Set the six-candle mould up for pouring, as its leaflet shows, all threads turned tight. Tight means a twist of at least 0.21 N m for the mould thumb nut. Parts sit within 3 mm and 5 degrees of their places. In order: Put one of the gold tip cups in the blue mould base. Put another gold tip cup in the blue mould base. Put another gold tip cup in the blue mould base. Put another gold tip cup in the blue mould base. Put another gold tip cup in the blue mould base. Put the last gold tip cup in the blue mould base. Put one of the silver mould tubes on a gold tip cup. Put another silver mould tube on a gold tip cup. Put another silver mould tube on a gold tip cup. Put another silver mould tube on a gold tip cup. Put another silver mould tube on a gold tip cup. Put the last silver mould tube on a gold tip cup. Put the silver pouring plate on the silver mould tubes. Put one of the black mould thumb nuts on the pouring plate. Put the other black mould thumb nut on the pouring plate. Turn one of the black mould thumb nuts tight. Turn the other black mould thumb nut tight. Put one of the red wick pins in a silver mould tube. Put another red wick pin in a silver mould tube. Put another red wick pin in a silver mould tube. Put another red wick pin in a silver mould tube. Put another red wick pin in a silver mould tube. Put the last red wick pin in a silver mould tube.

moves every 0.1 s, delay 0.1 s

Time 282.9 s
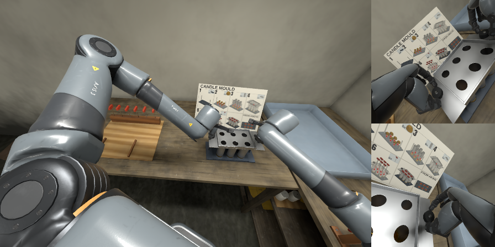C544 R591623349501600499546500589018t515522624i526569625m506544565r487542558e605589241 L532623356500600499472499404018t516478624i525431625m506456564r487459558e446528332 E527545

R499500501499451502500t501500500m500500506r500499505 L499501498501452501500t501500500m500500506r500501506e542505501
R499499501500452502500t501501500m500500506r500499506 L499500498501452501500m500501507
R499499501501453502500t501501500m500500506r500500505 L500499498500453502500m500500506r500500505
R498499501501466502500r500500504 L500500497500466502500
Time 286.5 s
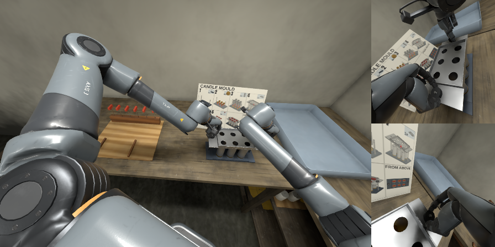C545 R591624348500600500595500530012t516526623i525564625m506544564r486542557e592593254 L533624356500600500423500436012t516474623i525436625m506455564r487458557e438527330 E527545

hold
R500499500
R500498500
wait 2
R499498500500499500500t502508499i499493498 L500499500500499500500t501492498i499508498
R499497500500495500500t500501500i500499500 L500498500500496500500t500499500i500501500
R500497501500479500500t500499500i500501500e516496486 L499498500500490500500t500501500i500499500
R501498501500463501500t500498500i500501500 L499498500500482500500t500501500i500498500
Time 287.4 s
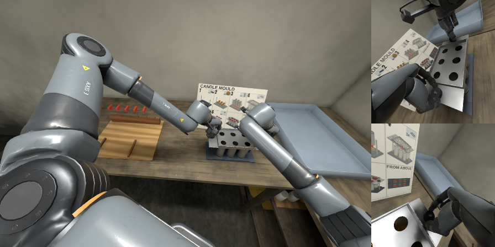C545 R590623348500600500594500534013t516526624i525565625m506544564r486542557e593593254 L533623356500600500425500434013t516475623i525436625m506455564r486457557e438527330 E527545

R501499500500456501500t500498500i500502500 L499499498500469500500t500502500i500498500e515500503
R501500501500453501500t500498500i500502500 L500500497500458501500i500498500
R502501501499452501500t500497499i500503499e523487475 L500500498501453501500t501502500
R501501501499452501500t500499500m500499503r500499503 L499500498501452501500i500498500m500500501
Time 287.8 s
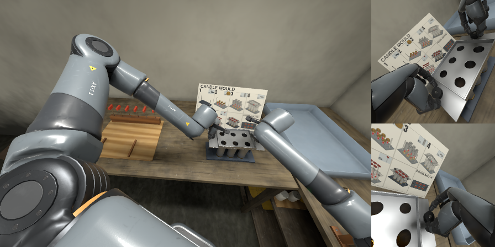C544 R591623349500600500557500582016t516523624i525567625m506544564r486542557e604590243 L532623356501600499460500408017t516477624i525433625m506455564r486457557e444528332 E527545

R500501501500452502500i500502500m500500506r500499505 L499500498500452501500t501500500m500501505r500501505e540504502
R499501501500452502500t501501500m500500506r500500506 L499501497500452501500m500502507
R500500501500452502500m500500506r500499506 L500500498501453502500i500499500m500501508r500501505
R499499501500455502500m500500505r500499505 L500500498500456502500m500500506r500501505e534511498
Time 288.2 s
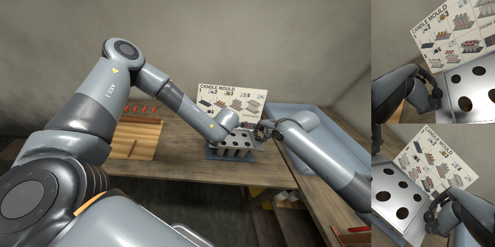C544 R590623350501600499488501599019t516522624i526570625m506544569r487541561e610583238 L532623355501600500532500405018t517478623i526431625m506456568r487458560e460530333 E527545

R498499501500472502500m500500504 L500500498500472501500r500501505
R499499500500490501500m500500503r500500502 L500500498500490501500m500500502
Rr500500501
Lm500500501
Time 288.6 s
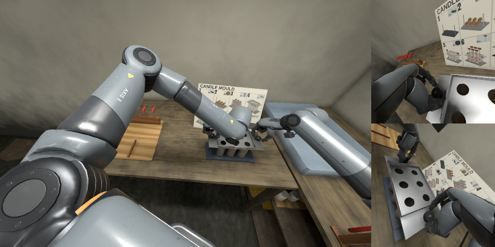C545 R590623350500600500447500585018t517523623i526570625m506544574r487540566e610579241 L532623353500600500568500427018t517478623i526430625m506456574r487460566e468533332 E527545

hold
hold
R500502500
R500502500 L500500500
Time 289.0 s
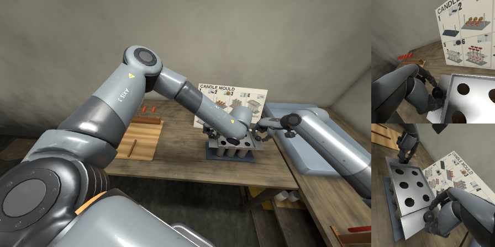C545 R590623350500600500447500585018t517523623i526570625m506544575r487540566e610579242 L532623354500600500568500427018t517478623i526430625m506456575r487460566e469533332 E527545

hold
hold
R500500500500491500500t500502500i500496500 L500501500500491500500t500497500i500503500
R500500500500483500500t500505500i499494500 L500501500500483500500t500495500i500505500
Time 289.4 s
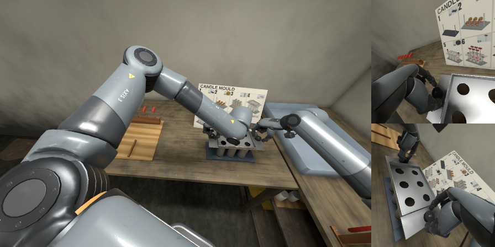C545 R590623350500600500447500585018t517523623i526570625m506544575r487540566e610579242 L532623354500600500568500427018t517478623i526430625m506456575r487460566e469533332 E527545

R500501500i499494500 Li500505500
R500502500500502500500t500499500i500498499 L500501501500502500500t500501500i499506500
R501501499500522500500t500505499i499493498m500500499 L499500501500521500500t501495499i499505498
R502502499500540499500t501511497i499488496m500500497r500500497 L499500502500539499500t502489498i499510497m500500497r500500497e476487502
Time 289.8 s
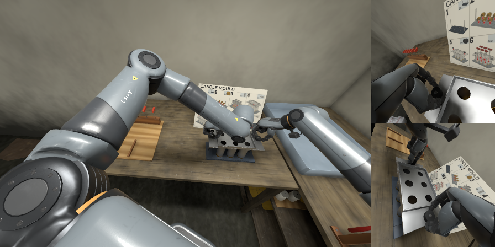C545 R590623350500600500437500578015t517524624i525567626m506544575r487540566e609579244 L532623354500600500577500436014t516476624i525434625m506456575r487460566e471535332 E527545

R501501498500549499500t502514496i499485495e500517482 L500500501500548499500t502485497i499511496
R500500498501552499500t502512497m500500497r500500497 L499500501500552500500t501484496i499511496m500500497r500500497
R500500498501553499500i499485495m500500497r500500497 L500500501499553500500m500500497r500500497e458490499
R500500499501552499500t503512498i499486496m500500497r500500497 L500500502499552499500t501486496m500500497r500500497
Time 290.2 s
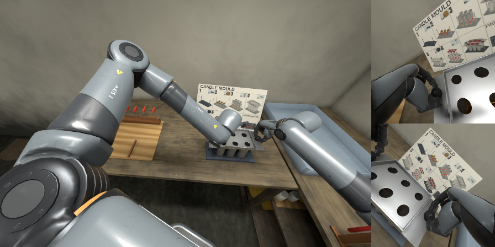C544 R591624349500600499500501600011t516527623i525565624m506544572r487540564e609585237 L532624355499600500519500402012t517474624i525436624m506456572r487459563e458530333 E527545

R500499499501553499500m500500497 L500500502499552498500m500500497e458496495
R499499499501553498500t503513497m500500497r500500497 L500500502500551499500m500500497r500500497
R499500499500552498500 L500499502500542499500
R499499499500549499500m500500497r500501497 L500499502500531499500t502487497m500500497r500499497
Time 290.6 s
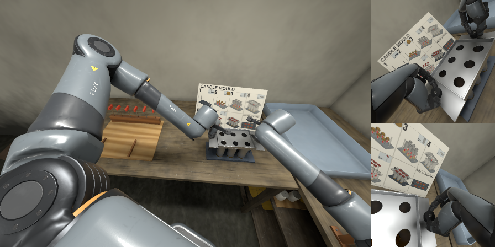C544 R591624349499600500571501570011t515526623i525564625m506544568r487540560e601592245 L533624356499600500445500417011t516473623i525436624m506456568r487459560e442528331 E527545

R499499499500531499500 L500499502500517499500
Lm500500497
R500499500500502499500t505513497m500501498r500501499 L500499501m500499498r500499499
hold
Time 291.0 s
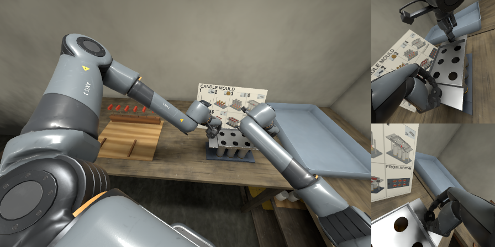C545 R591624348499600500595501531011t514526623i525564625m506544565r487541558e592593254 L533624356500600500423500436011t517473623i525435624m506456565r487459557e438527330 E527545

Rt504510498i499490497 Lt501492498i500508498
R500499500500499500500t501504499i500497499m500499501 L500499501500499500500t500497499i500503499
R500498500500495500500t500499500i500501500r500499501 L500499501500496500500t500501500i500499500m500501501r500501501
R501498501500479500500t500499500i500501500e516496486 L500498500500489500500t500501500i500499500e503498501
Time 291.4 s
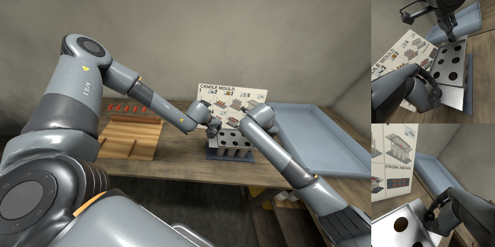C545 R591624349500600500595500531012t515526623i525564625m506545564r487542557e592593254 L533624356500600500423500436013t517474623i525435624m506455564r486458557e437527330 E527545

R501498501500463500500t500498500i500502500 L499498500500482500500t500501500i500498500
R502499500500456501500t500498500i500502500 L500499498500470500500t500501500i500498500
R502500500499453501500i500502500 L500500497500458501500t500501500e525502505
R501501501499452501500 L499500498500453501500
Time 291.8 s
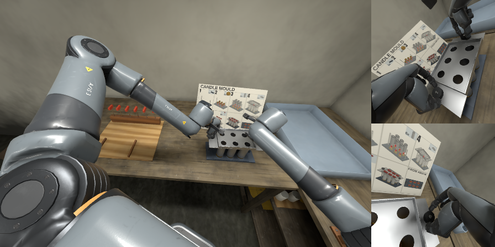C545 R591624349500600500571500570016t515523623i525567625m506544565r487541558e601592245 L532623356501600500445500417016t516476623i525433624m506456565r487459558e440529331 E527545

R501501501500452502500t501500500i500502500m500500505r500499504e521484481 L500500498500452501500e539502504
R500500502500452502500i500502500m500500506r500499506 L499501498500452501500i500499500m500500504r500501503
R499499501500452502500t502500500m500500507 L499500498501452502500m500500506r500501505e540507501
R499499501500452502500m500500505r500500505 L500501498500452502500m500500506r500501505
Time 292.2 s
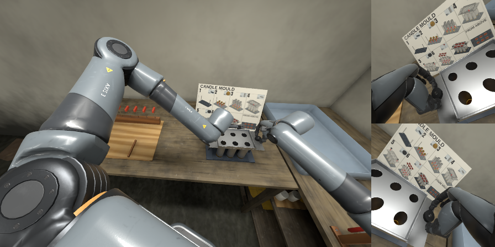C544 R591624349501600499506501600018t515522623i526569625m506543569r487540561e609585238 L532623355501600500514499401017t516477623i525432624m506456565r487459558e455530333 E527545

R499498501501455502500m500500504 L501500498500456501500t501500500r500500503e535511498
R499498501501472502500 L500500498500473501500
R499499501500490501500r500500501 L500500498500490501500i500499500m500500502r500500502
Rr500500501 Lm500500503r500500503
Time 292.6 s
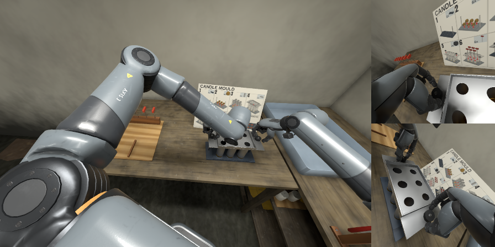C545 R590623350500600500449500586018t517522623i526570625m506543574r487540566e610579241 L532623354500600500567500425017t517477623i526431624m506456571r487460563e467533332 E527545

hold
Lm500500502r500500502
R500500500
R500500500500495500500t500505500i499495500 L500501500500495500500t500495500i500503500m500500501
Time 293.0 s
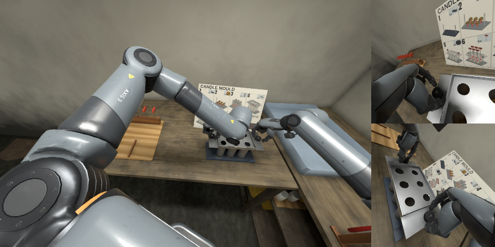C545 R591623350500600500448500585018t517522623i526570625m506544575r487540567e610579242 L532623354500600500568500427018t517477623i526430625m506456574r487460566e469534332 E527545

R499500500500486500500 L499501500500486500500
R498500501500485500500i499495500 L499501500500486500500i500503500
R499502501500494500500t501501500i500497499 L500501500500495500500t500501500i500503500
R501502500500512500500t501508498i500493498m500500499r500500498 L500501501500511500500i500501500
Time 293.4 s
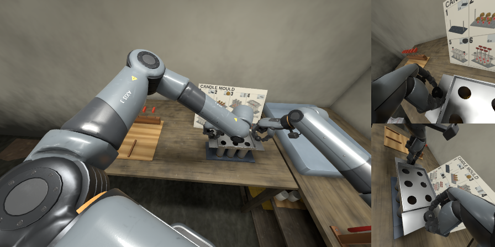C544 R590623350500600500436500576014t517524624i525567625m506544575r487540567e609579244 L532623353500600500578500437014t516475624i525433625m506456575r487460566e471535332 E527545

R502502500500532499500t501513497i499488496m500500497r500500497 L499501502500531500500t501495499i500504499m500500499e483489501
R502501499500545499500t501515496i499486496 L499500502500544500500t501489498i499508498m500500497r500500497
R500500498501549500500t502514497m500500497r500500497 L499500501500549499500t501484496i499512496
R500500499501550499500m500500497r500500497 L500500501499551499500m500500497r500500497e461489500
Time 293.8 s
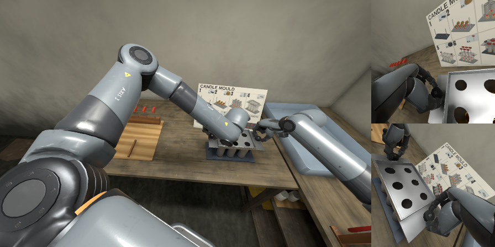C544 R591624350500600499470501596011t515527623i525565625m506544572r487540564e611581239 L532624354500600500548500412013t517475623i525435624m506456574r487460566e464532333 E527545

R500500499501552499500i499486496m500500497 L500500502499552499500t501485497i499511497m500500497r500500497
R500500499501553499500t504513497i499487496m500500497r500500497 L500500502500552499500m500500497r500500497e458493496
R499500499501553499500 L501499502500553499500m500500497r500500497
R499500499500553498500m500500497r500500497 L501500502500548499500i499512496m500500497r500500497
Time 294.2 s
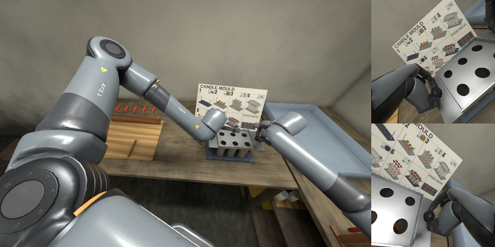C544 R591624349499600500545501589011t514527623i525564625m506544569r487540561e607588240 L532624355500600500473500404011t516473623i525435624m506456570r487460562e447528332 E527545

R499500500500553498500 L501500502500538499500
R499500500500543498500 L500500502499526499500t503487496m500500497r500499497
R499499500500521499500t506514497m500501498r500501499 L500500502499512499500
hold
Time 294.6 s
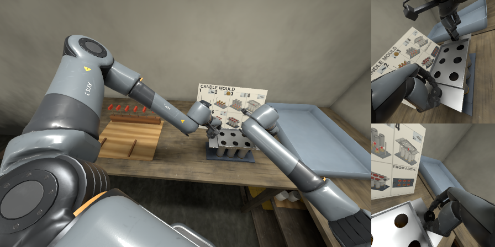C545 R591624349500600500594500535011t514526623i525564625m506544566r487540558e594592253 L533624356500600500425500434011t516473624i525435624m506456567r487460559e438528330 E527545

L500499501m500499498r500499499
Rm500501499r500501499 Lt501491498i499508498
Lt501495499i500504499r500498499
Lr500499500
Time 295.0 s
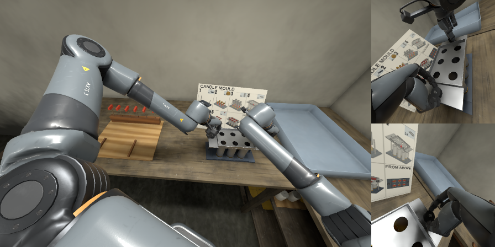C545 R591624349500600500595500530012t515526623i525564625m506545564r487542557e593592255 L532624356500600500423500436012t517474623i525435624m506455564r486458557e437528330 E527545

hold
L500499501t501494499m500500501r500500501
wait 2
R500499501500499500500t503508498i499493498 L500499501500498500500t501496499i500503499e502495499
R500499501500495500500t500501500i500499500 L499498501500496500500t500499500i500501500m500500499e502498500
R501498501500480500500t500499500i500501500 L499498500500490500500t500501500i500499500e502501501
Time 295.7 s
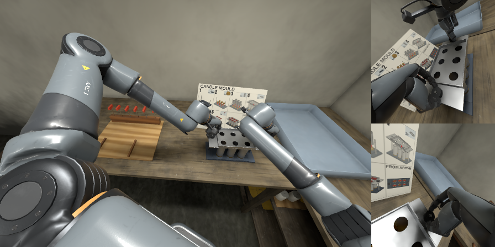C545 R591624349500600500595500532013t515526623i525564625m506545564r487542557e593592254 L532623356500600500424500435013t517475624i525435624m506455565r486457557e438527330 E527545

R501499502500463500500t500499500i500502500 L499499499500482500500t500501500i500498500
R501500501500455501500t500499500i500502500 L500499498500469501500t500502500i500497500
R501500501499453501500t500499500i500502500 L500500497500458501500e526502505
R502500501500452501500i500502500 L499501497500453501500
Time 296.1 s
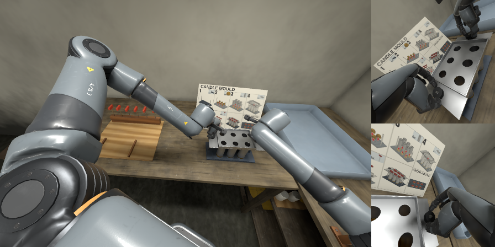C545 R591624349500600499564500577017t515523623i525567625m506545564r487542557e602591246 L532623356500600499452500412017t517477624i525432624m506455564r486457557e440528331 E527545

R501500501500452502500t501499500i500502500m500499503r500499503e521484480 L499500498501452501500i500501500e539502504
R500500501500451502500i500502500m500499507r500499505 L499501498501452501500t500501500i500499500m500501503r500501502
R499499501500452501500t501500500m500499507r500499505 L500500498500453501500m500501507r500502506e541507501
R499499501500452501500t501500500m500500506r500499506 L500501498500452501500m500500506r500501505
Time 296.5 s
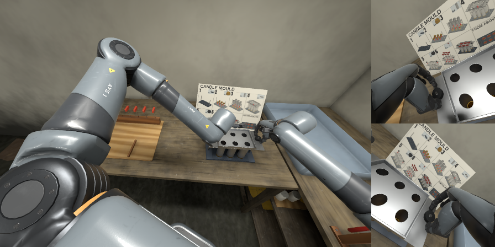C544 R591624350501600499497501600018t515522624i526569625m506544568r487541560e610584238 L532623355501600500522500403018t517478624i525431625m506456565r487458558e455529333 E527545

R499499501500455502500m500500504r500499505 L500500498500455502500m500500504r500501503
R499499501500472502500t501500500m500500503 L500501498500472502500
Rr500500502 Lm500500502r500501502
R499498500500498501500m500500501 L499500499500499500500m500500503r500501503
